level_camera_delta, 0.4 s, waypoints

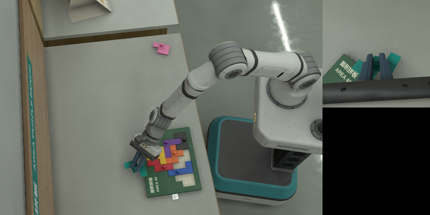R -8 1604 485, -40 68 -61, -78 10 61, 11. Base. Camera 1676, 5 91 42, 100 -6 0

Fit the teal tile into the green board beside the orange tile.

R540488511514542473496 B500500500
